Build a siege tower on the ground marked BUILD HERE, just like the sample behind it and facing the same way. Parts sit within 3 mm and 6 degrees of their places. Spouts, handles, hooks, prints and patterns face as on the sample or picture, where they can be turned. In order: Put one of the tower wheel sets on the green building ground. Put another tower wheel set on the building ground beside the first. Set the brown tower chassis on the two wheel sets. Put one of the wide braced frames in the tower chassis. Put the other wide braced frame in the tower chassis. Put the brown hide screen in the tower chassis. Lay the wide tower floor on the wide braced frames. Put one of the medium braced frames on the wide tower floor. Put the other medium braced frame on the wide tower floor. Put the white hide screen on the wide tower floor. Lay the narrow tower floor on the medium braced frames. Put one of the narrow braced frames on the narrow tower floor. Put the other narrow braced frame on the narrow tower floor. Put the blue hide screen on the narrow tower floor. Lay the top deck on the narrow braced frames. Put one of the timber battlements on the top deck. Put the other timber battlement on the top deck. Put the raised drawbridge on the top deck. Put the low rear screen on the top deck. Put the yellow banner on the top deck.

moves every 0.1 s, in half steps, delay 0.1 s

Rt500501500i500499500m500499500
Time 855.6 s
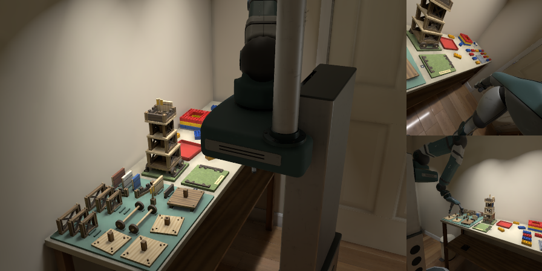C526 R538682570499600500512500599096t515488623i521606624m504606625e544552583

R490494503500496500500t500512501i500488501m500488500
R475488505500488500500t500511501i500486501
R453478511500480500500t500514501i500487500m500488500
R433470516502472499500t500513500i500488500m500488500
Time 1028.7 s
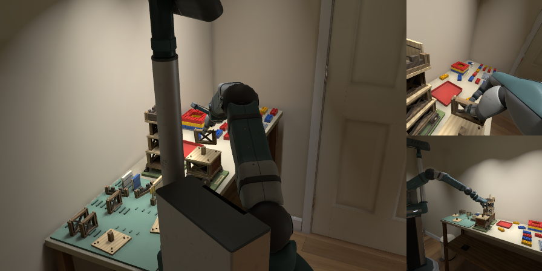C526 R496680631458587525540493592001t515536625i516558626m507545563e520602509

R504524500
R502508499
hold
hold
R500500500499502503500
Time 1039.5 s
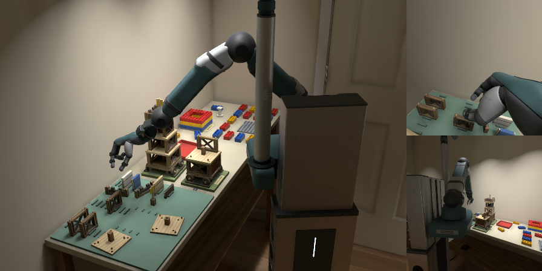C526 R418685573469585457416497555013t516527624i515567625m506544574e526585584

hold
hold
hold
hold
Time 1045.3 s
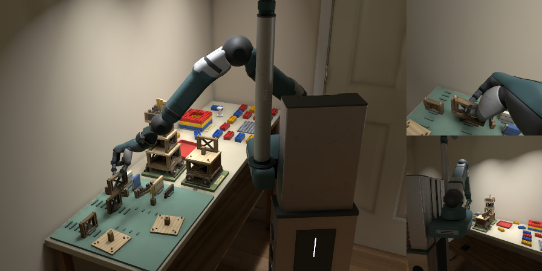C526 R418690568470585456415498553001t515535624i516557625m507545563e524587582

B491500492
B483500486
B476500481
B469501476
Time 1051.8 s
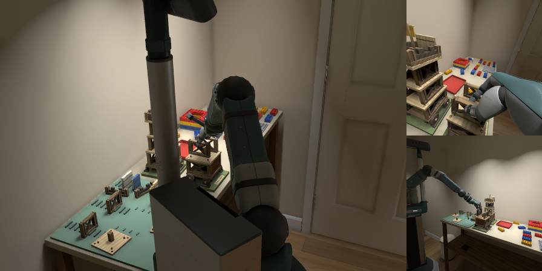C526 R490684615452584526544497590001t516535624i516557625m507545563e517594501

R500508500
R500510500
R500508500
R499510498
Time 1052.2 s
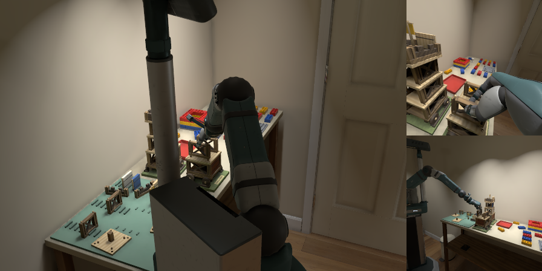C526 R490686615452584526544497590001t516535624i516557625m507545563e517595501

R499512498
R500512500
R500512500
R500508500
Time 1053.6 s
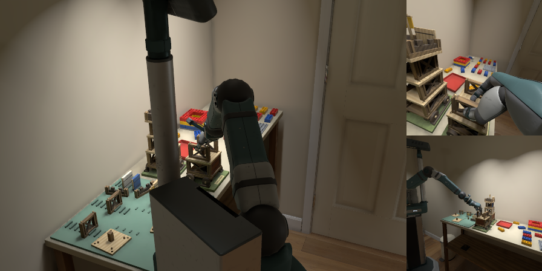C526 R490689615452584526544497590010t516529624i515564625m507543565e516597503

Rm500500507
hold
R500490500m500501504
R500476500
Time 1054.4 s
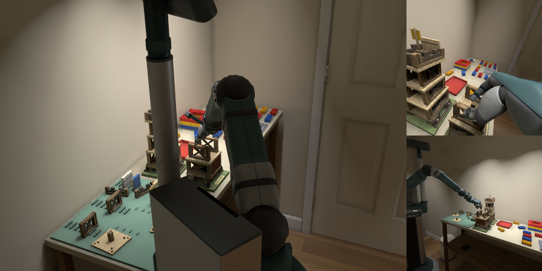C526 R488681614453585525541495591010t515529624i515565625m506543574e516593500

R455502487500474479500
R452508486501474478500
R450508485501472478500
R450508485501472478500
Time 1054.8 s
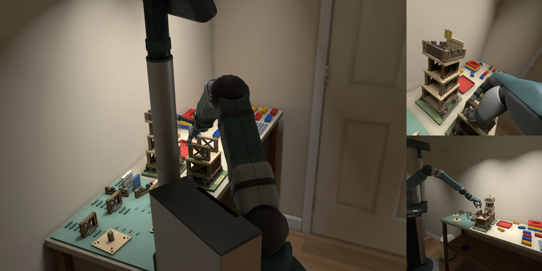C526 R479681611463591518522490597010t515529624i515565625m507543574e513593499

R450510485501472478500
R451510484502472480500
R451508484502472480500
R454506485502474480500
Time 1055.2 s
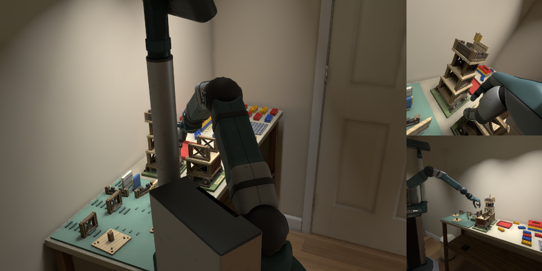C526 R469683608475596513499487599010t515529624i515565625m507543574e509594499

R460506487503478485500
R471506489502484487500
R481504495500490493500
R492502498
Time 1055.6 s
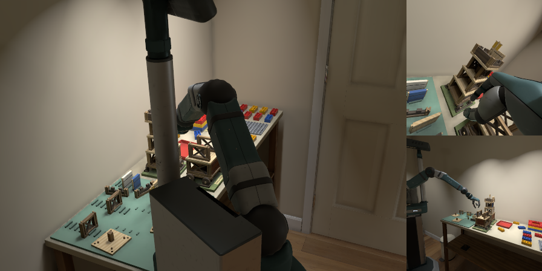C526 R462685605484598511483486598010t515529624i515565625m507543574e505596499

hold
hold
hold
B503500504
B513500514
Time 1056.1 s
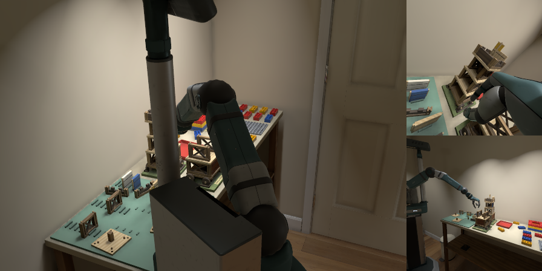C526 R462685605484598511482487598010t515529624i515565625m507543574e505596499

B528501529
R501500502 B542501542
B553502552
R498500501 B559503560
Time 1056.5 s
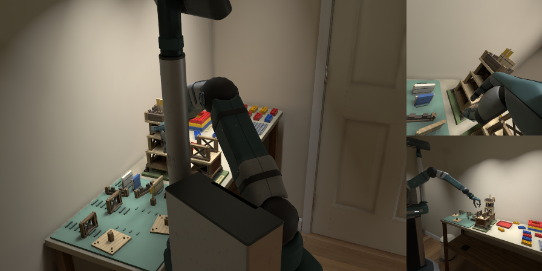C526 R455685608483598509473487595010t515529624i515565625m507543574e507596505

R497500499 B561503564
B559503561
B554503556
B545502547
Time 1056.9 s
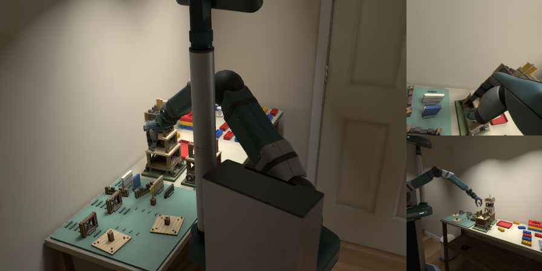C526 R441685610481598506456487589010t515529624i515565625m507543574e512596519

B532501533
B518501518
R501498497
R502498499
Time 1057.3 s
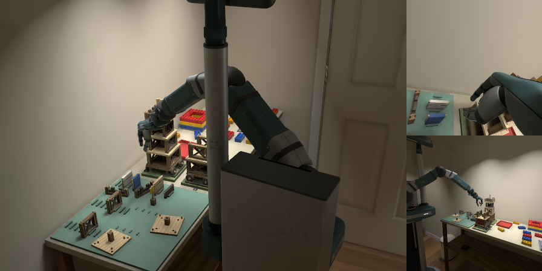C526 R435685611481598504449487585010t515529624i515565625m507543574e514596527

hold
hold
hold
R493504500502494496500t500501500i500499500 B500500500
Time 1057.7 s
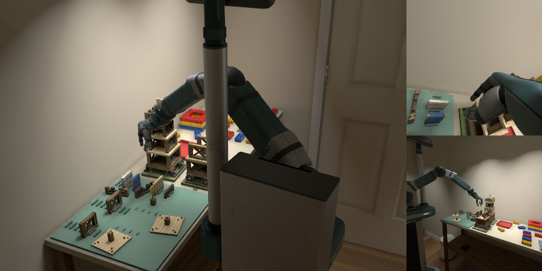C526 R436685611481598504449487585010t515529624i515565625m507543574e514596527

R485510497505488493500
R475520496506482487500
R466526494509476483500
R464528493512472481500
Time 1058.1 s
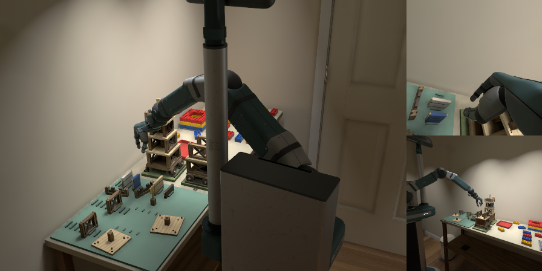C526 R432688611488599506440488579009t515530624i515564626m507543574e512599528

R464528493512472481500
R464528493513472483500
R461528493513472483500
R462528494512470481500
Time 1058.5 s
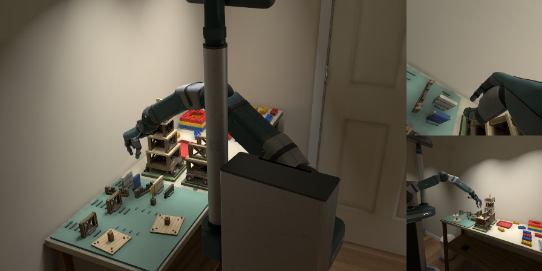C526 R425694610499599514423490563009t515530624i515564626m507543574e506606529

R464528493512472481500
R465536492511474484500
R471544494509478488500
R482546497507486491500
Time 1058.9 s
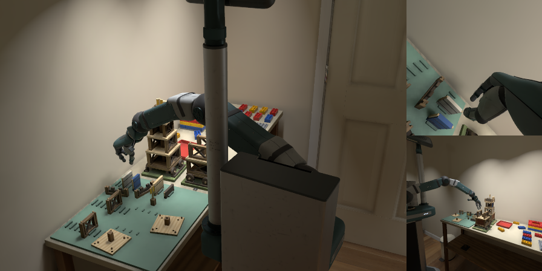C526 R417701609508597523411496545009t515530624i515564626m507543574e501616530

R492540498
R499524498
hold
hold
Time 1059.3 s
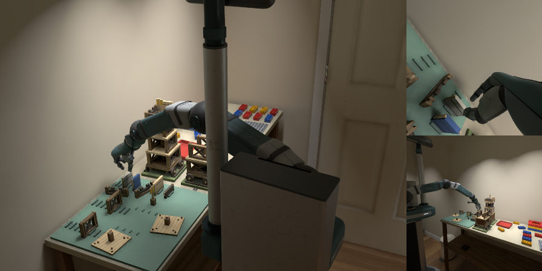C526 R416708609509596525409498542009t515530624i515564626m507543574e498622531

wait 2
R500510500
R500520500
R502526499
R502528499
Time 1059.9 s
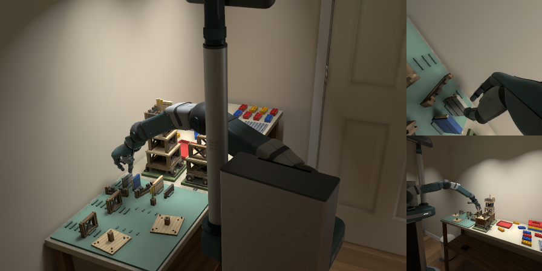C526 R416710609509596525409498542009t515530624i515564626m507543574e498624532

R502526499
R500522500
R500514500
hold
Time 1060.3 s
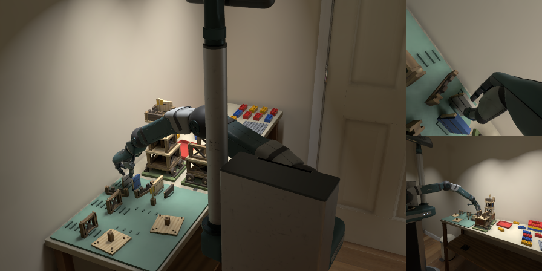C526 R416715609509596525409498542009t515530624i515564626m507543574e497627532

hold
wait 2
Rt500505500i501495500
hold
Ri500494500
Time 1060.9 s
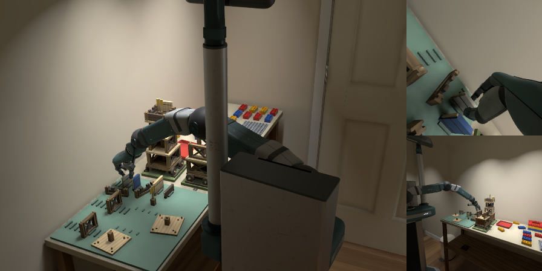C526 R416716609509596525409498542007t515531624i516563626m507543574e497627532

Rt500504500i500495500
Rt500504500i500495500
Rt500504500i501494500
Rt500502499i501496499
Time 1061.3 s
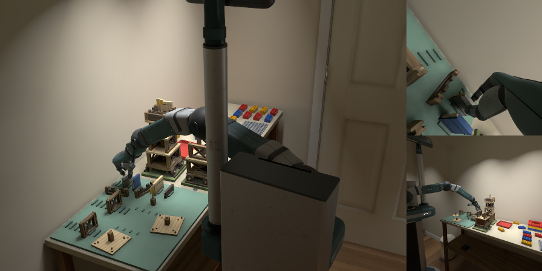C526 R416716609509596525409498542000t515535625i516557626m507543574e497627532

Rt500506498i501492497m500500498
R500498500t501509496i502490495m500500497
R502480499t501511496i501493496m500500497
R503458498m500500497
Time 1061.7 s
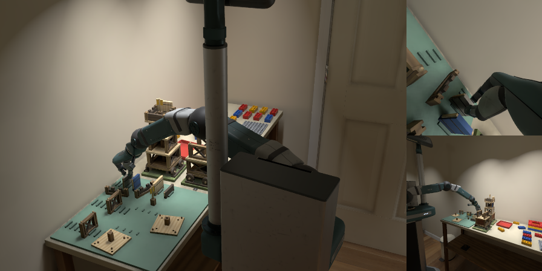C526 R416716609509596525409498542000t515535625i516554626m507543573e497627532

R508440490m500500497
R515430482500500500500t501508498m500500497
R526428466
R541428451500498500500m500500497
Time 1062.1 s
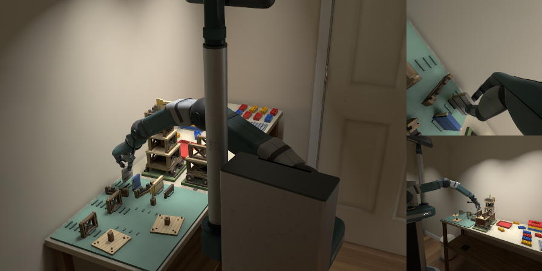C526 R418705607509596525409497542000t515537624i516556625m507544569e500617530

R553432436
R561436430
R563440426m500500497
R563440426499498498500
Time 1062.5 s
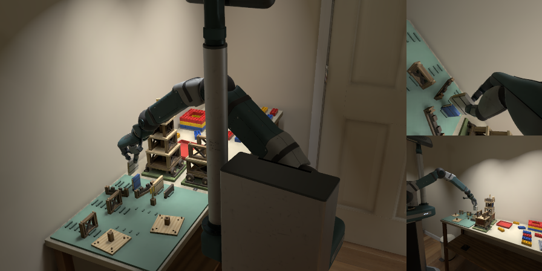C526 R428691595508596526409496541000t515536624i516556625m507544566e508596521

R563440426
R563438429499498498500m500501498
R563438426
R563440426499498498500
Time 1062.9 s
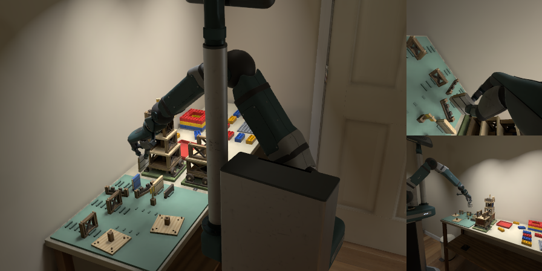C526 R441678579507596526408496539000t515537624i516556625m507544564e520579509

R562440427499498498500
R557444432499498498500
R545456446499498498500
R532468463
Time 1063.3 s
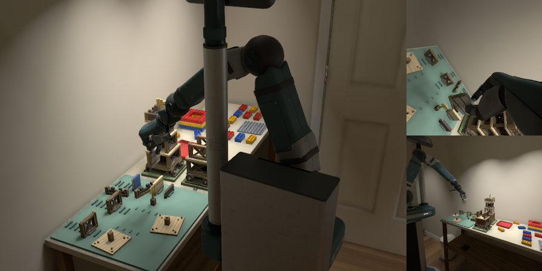C526 R454665564507596526407496538000t515537624i516556625m507545563e535568494

R515484482
hold
R500500500499500498500
hold
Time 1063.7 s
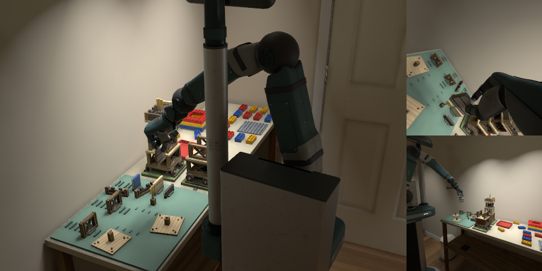C526 R458661559507596526407497537000t515537624i516556625m507545563e541565489

hold
B501500500
B507500499
B518500497
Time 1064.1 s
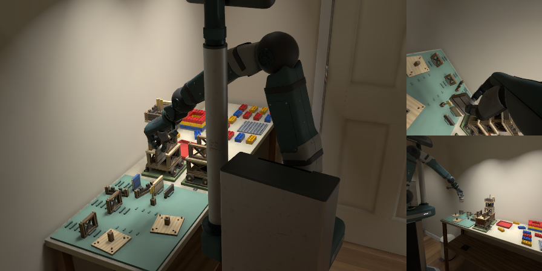C526 R458661559507596526407497537000t515537624i516556625m507545563e541565490

B532500495
B544500493
B554500492
B560499492
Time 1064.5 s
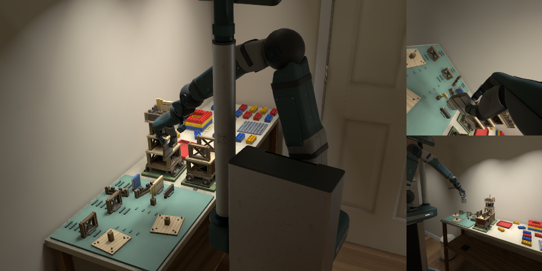C526 R466661570508596526407497538000t515537624i516556625m507545563e547565500

B564499491
B564499492
B561500494
B554500494
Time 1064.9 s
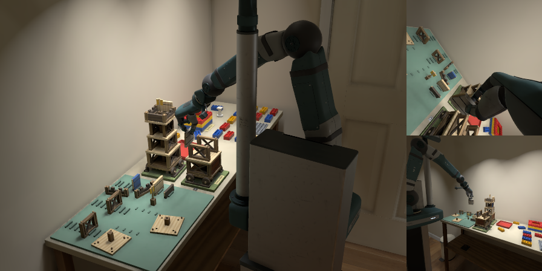C526 R483661595508596525408497540000t515537624i516556625m507545563e563565522

B545500494
B534500494
B522500497
hold
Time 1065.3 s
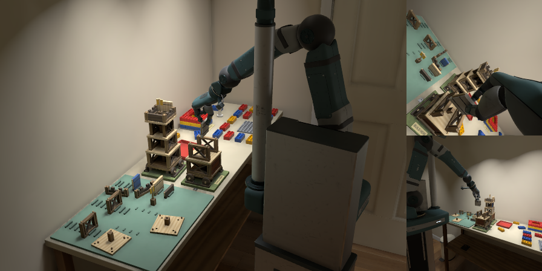C526 R496661612508596525409497541000t515537624i516556625m507545563e575565538

hold
hold
hold
hold
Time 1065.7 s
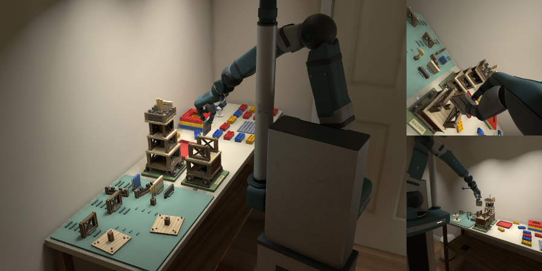C526 R497661614509596525409497542000t515537624i516556625m507545563e576565540

hold
hold
hold
hold
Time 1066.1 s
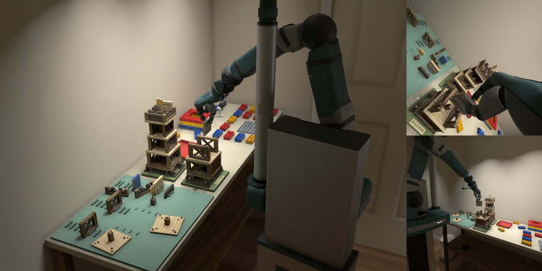C526 R497661614509596525409497542000t515537624i516556625m507545563e576565540

R507510508499502498500
R513522518497504495500
R516536528496504493500
R519544528496504493500
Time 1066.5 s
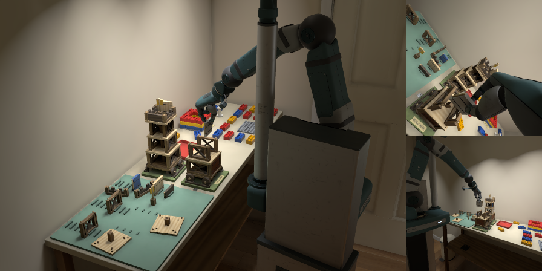C526 R499663615510597524410499543000t515537624i516556625m507545563e575566542

R513542518
R507532508
R503518501
hold
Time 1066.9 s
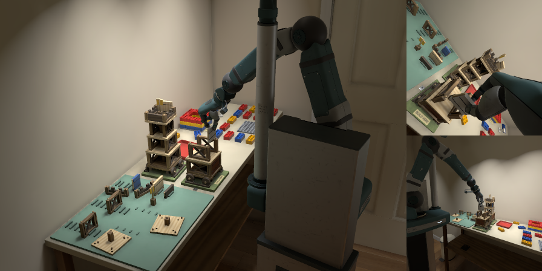C526 R501672619514597522411503545000t515537624i516556625m507545563e571568547

hold
hold
R500504500496508505500
R501506502492514507500
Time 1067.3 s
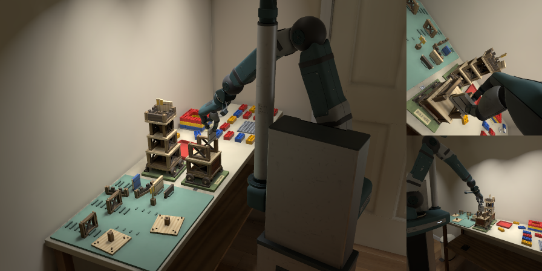C526 R501673619514597522411503545000t515537624i516556625m507545563e571568547

R501510502
R501510502
R502508503500502500500
R503504505t502508497
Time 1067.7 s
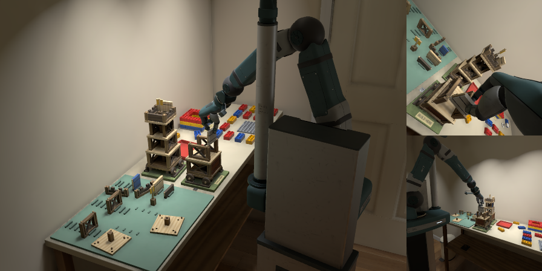C526 R501675620512598518413502550000t515537624i516556625m507545563e570568548

R502504503502498499500
R500506500503494498500
R498508497504492495500
R497508495504490495500
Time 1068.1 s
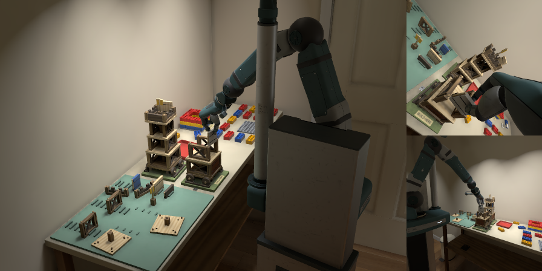C526 R502676620513597520412502548000t516537624i516556625m507545563e570569549

hold
R499502498
hold
hold
R499502498502498499500
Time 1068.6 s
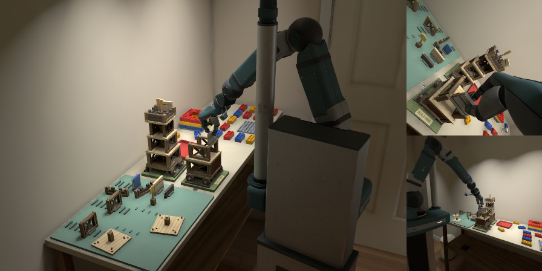C526 R501677620514597522411503545000t516536624i516556625m507545563e569569549

R499504498504496500500
R501504497504496500500
R501504497504496500500
hold
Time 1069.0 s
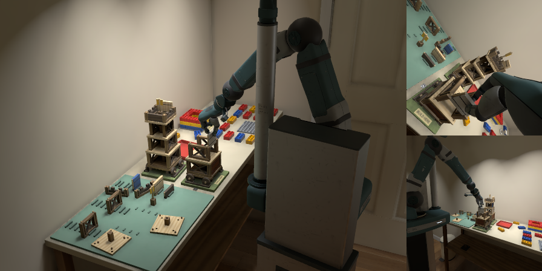C526 R501678620514596524410502543000t516536624i516556625m507545563e569569549

hold
hold
R500504500
R500508500
R500510500
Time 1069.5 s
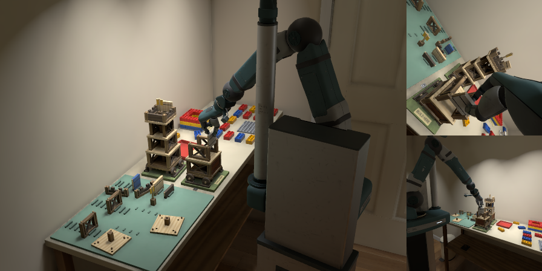C526 R501678619513596525409502542000t516536624i516556625m507545563e569569549

R500510500
hold
hold
hold
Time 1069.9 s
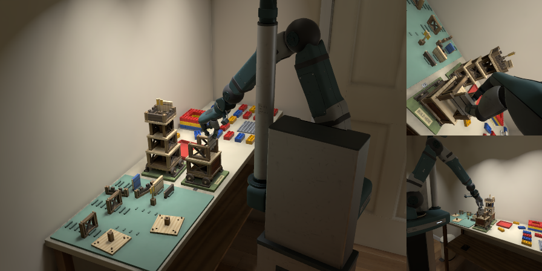C526 R501680619513596525409502542000t516536624i516556625m507545563e568570550

hold
R500514500
R500530500
R500538500
R500536500
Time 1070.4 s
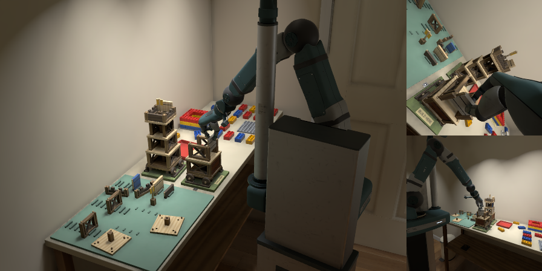C526 R501683620513596525409502542000t516536624i516556625m507545563e566571552

R502528499
R502520499
R500512500
hold
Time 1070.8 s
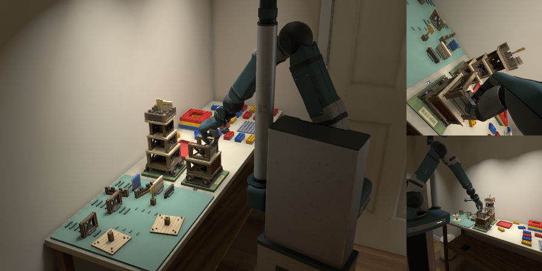C526 R501689620513596525409502542000t516536624i516556625m507545563e564573554

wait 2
Rt501504499i501496499
Rt501500500i500499500
Rt500498500i500502500
Rt500496500i499504500
Rt500491500i499510499m500500502
